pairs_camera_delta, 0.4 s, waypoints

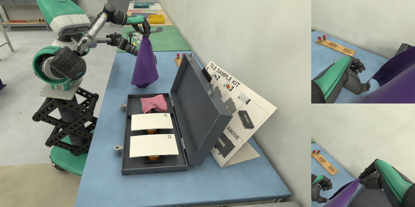R -52 -372 983, 47 60 65, 81 -58 -5, 0, tips 14 44 124, 21 50 126, 5 50 126, -13 47 122, -27 49 110. L -28 -253 1156, 47 86 -21, -82 33 -48, 40, tips 15 -19 125, 21 -74 126, 4 -74 125, -13 -75 122, -28 -77 110. Base. Camera 627, 0 -81 -58

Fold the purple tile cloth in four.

R: position x=+0 y=+0 z=+0 rotation rx=+0.0 ry=+0.0 rz=+0.0 thumb thumb_x=+6 thumb_y=+33 thumb_z=-19 index index_x=-2 index_y=-21 index_z=-10 middle middle_x=-1 middle_y=-9 middle_z=-5 ring ring_x=+0 ring_y=+0 ring_z=+0 little little_x=+0 little_y=+0 little_z=+0 | L: position x=+3 y=+9 z=-3 rotation rx=-0.5 ry=-2.0 rz=-1.4 grip=-1 thumb thumb_x=+0 thumb_y=-1 thumb_z=-1 index index_x=+0 index_y=+0 index_z=+0 middle middle_x=+0 middle_y=+0 middle_z=+0 ring ring_x=+0 ring_y=+0 ring_z=+0 little little_x=+0 little_y=+0 little_z=+0
